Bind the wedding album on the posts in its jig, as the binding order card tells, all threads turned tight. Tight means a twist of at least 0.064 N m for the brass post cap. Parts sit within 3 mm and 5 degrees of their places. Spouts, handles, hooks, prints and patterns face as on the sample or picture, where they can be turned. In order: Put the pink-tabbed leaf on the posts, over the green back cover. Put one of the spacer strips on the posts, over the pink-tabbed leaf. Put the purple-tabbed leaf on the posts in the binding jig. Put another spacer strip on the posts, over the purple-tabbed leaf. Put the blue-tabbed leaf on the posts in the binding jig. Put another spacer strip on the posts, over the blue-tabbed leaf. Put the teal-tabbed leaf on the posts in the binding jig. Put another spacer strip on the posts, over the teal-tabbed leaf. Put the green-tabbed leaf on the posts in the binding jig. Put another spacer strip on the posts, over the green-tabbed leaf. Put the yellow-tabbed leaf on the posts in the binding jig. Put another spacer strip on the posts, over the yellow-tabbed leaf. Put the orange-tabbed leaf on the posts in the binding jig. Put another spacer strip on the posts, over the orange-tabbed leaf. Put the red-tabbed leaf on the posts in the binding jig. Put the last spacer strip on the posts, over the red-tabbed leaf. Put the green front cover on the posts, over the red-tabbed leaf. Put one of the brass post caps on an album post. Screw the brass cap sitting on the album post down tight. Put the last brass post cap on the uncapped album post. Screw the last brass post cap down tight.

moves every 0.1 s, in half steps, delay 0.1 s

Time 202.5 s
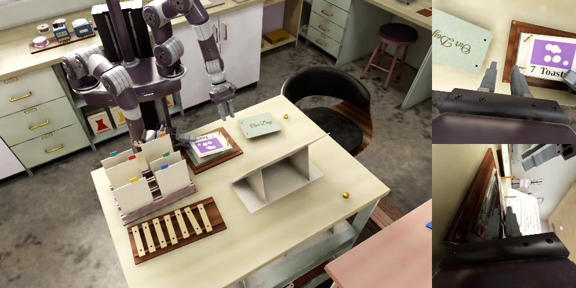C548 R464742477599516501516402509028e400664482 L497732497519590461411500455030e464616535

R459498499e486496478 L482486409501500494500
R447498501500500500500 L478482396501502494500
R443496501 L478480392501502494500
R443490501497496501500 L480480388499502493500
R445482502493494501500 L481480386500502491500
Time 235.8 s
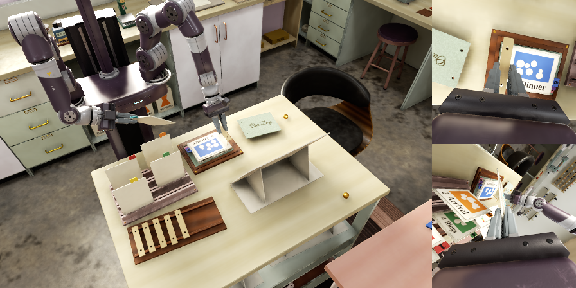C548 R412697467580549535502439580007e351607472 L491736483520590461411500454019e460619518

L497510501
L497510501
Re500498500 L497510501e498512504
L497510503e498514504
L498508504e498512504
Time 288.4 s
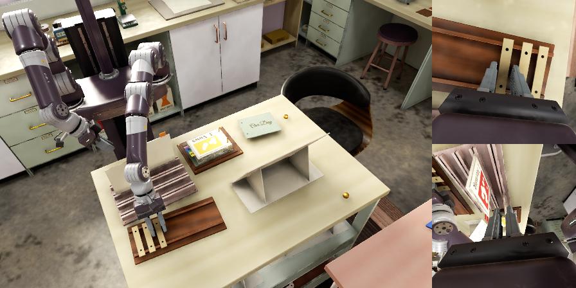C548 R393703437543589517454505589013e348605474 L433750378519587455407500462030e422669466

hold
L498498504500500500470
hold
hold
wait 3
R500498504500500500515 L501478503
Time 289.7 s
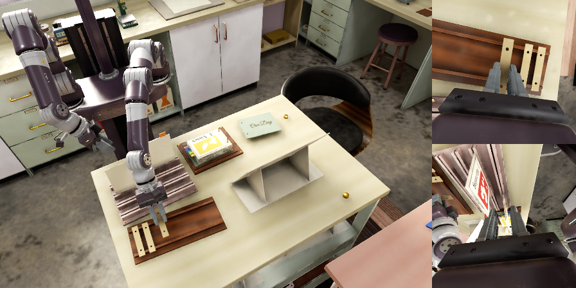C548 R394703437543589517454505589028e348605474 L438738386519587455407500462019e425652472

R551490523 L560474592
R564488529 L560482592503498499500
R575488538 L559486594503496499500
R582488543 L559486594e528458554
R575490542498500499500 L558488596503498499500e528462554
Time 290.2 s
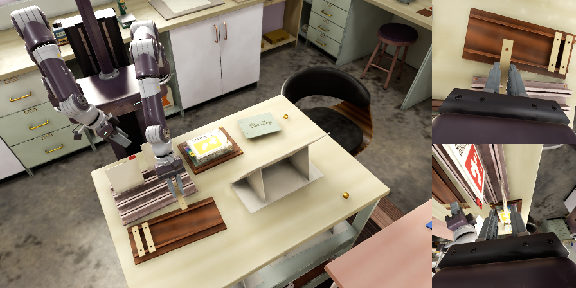C548 R409701444542589517454505589028e353605477 L452734407520587456408501460019e431639482

R564496537 L555490597503498499500e526462555
R541506525 L553490598503496499500e525464553
R522516514 L550492599e524468554
R506512505 L547492600
R501504503 L546492599500496500500
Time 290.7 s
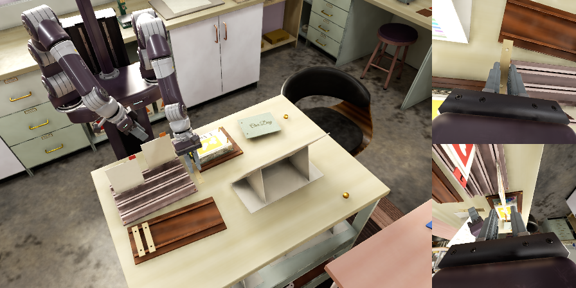C548 R421703451542589517454505589028e360607478 L467731434521588456409501459019e438627500

L545492601
L542494602500496500500
L543494600
L541496599502496501500
L538498596
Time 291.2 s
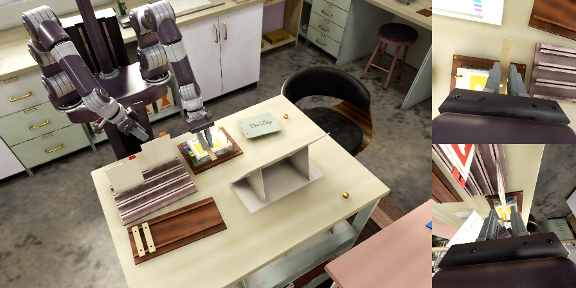C548 R421703451543589517454506589028e360607478 L477730457522587456410500457019e444621510

L537500593500498500500
L533504587500498500500
L529512577500496500500
L518520552
R497498501 L509524528
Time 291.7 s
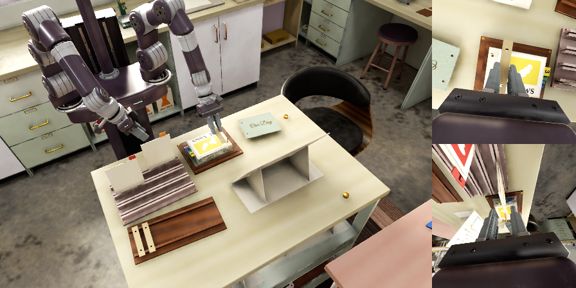C548 R421703451543589517454506589028e360607478 L486732479522587456411499454019e451618520

L503516512
hold
hold
hold
hold
hold
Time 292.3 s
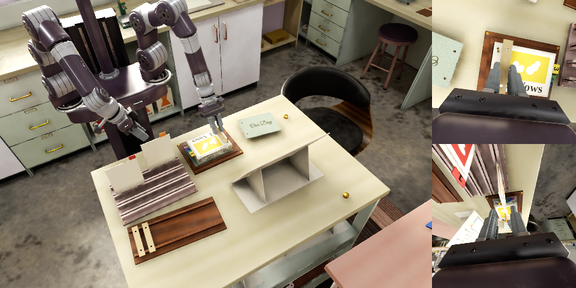C548 R421703451543589517454506589028e360607478 L487735481522587457411500454019e453620521

R496498500 L498498499
L496498498
hold
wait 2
R497502501 L499498502
R497506501 L503498503
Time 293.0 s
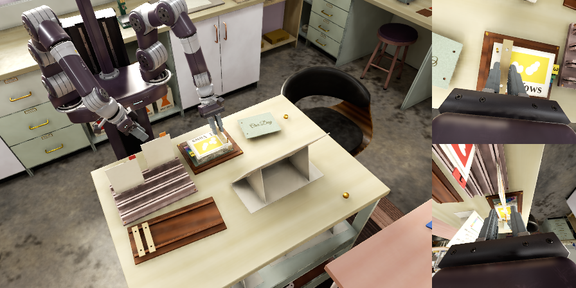C548 R421703450543589517454506589028e360607478 L487735481522587457411500454019e453620521

R498508499 L505498504
R498510499 L506498505
R498510499 L505498504
R496510500 L504498506
R496510500 L504498506
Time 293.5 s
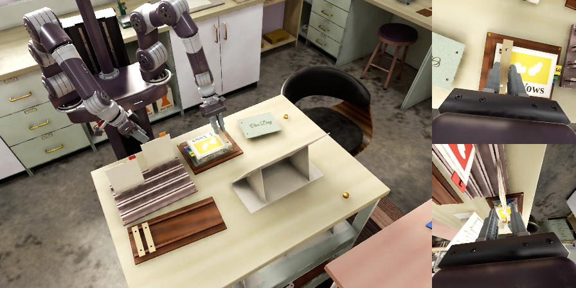C548 R421706450543589517454506589028e361608477 L489735481522587456411500454019e454621521

R497510501 L506498505
R497510501 L506498505
R497510501 L505498504
R497510501 L503500503
R498510499 L503500503
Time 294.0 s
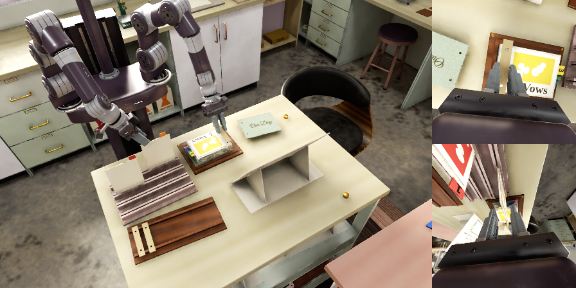C548 R421709450543589517454506589028e362609476 L490735482522587456411500454019e456621521

R497510501 L503502503
R497510501 L501502503
R497510501 L498504504
R497510501 L498506504
R497510501 L499508502
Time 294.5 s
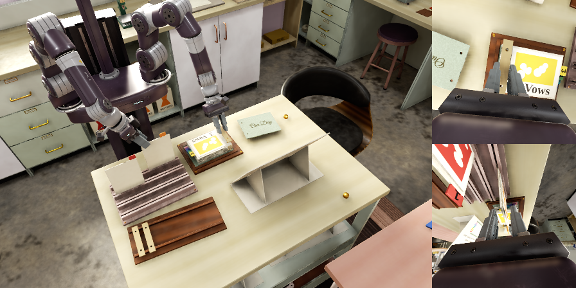C548 R421712450543589517454506589028e363611474 L491736483522587456411500454019e457622521

R500510500 L500508500
R500510500 L497506501
R497510501 L497506501
R497510501 L497504501
R497510501 L497506501
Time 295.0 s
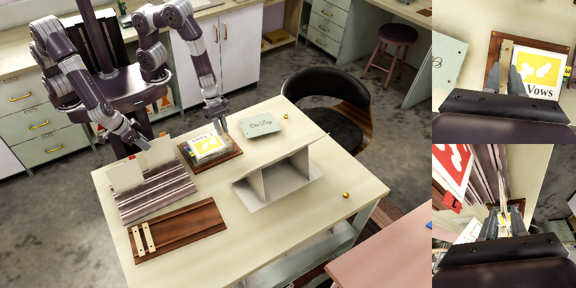C548 R421715449543589517454506589028e364612473 L491739483522587457411500454019e458623521

R497510501e504504495 L497506501e494510504
R497510501 L497506501
R497510501 L497504501
R497508501 L497504501
R497504501
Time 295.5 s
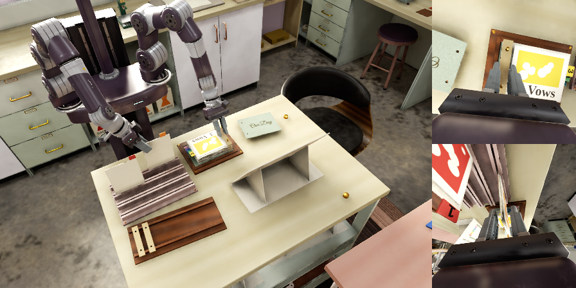C548 R421718449543589517454506589028e366613471 L491741483522587456411500454019e457626521

R497500501
hold
hold
R497498501500498500472 L497498501500500500511
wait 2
L497500501
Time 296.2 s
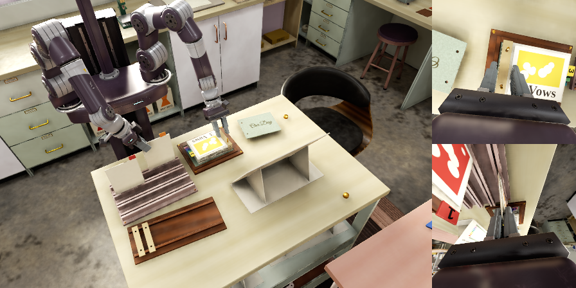C548 R421719449542589517453505588007e366614471 L491741483522587456411500454030e457626521

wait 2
R497478501 L497480501
R498456504501502498500 L500458504
R500444509505506498500 L508444521
R503448512512508497500 L517446540
R512466516520514494500 L525466562
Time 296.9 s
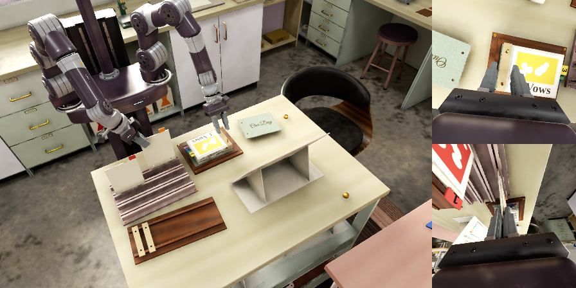C548 R421710450544588518456504590007e362610475 L493732485522587456411500454030e456618525

R519488517528520491500 L527488571
R520500518531522490500 L520506559502502501500
R519504517531522490500 L513514541
R518504519530522492500 L504510520
R518504519530522492500
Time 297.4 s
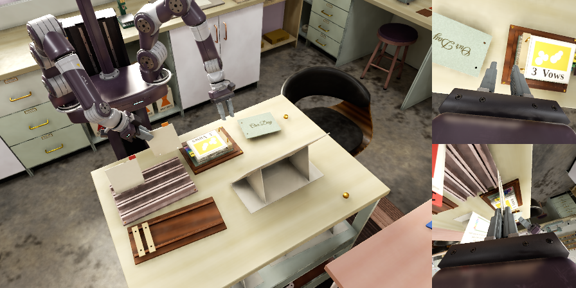C548 R427708454555578530472483594007e364612471 L498732499521587456411499455030e461617532

R517504516531522490500
R518502514531522490500
R518504514531522490500
R519506517528522491500
R517506516528522491500
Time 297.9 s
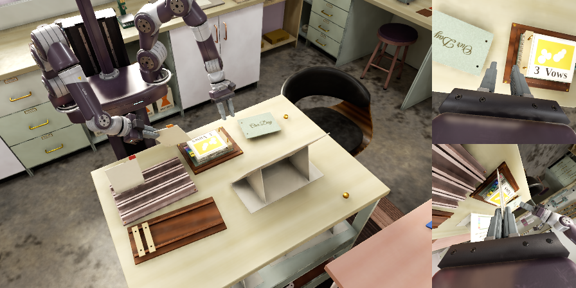C548 R432709458566565538486461591007e366616467 L498732499522588457411500455030e461617532

R517506516531522490500
R518506514531522490500
R519508515531522490500
R518508514530522492500
R517510516530522492500
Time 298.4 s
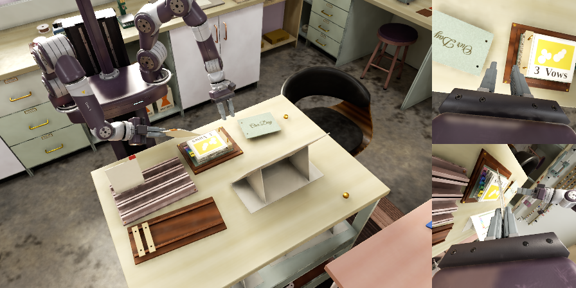C548 R437712462579548539499438579007e370623463 L498732499522588457411500455030e461617532

R518510514528522491500
R518512514529522489500
R518512514531522490500
R516514514530522492500
R516516514530522492500
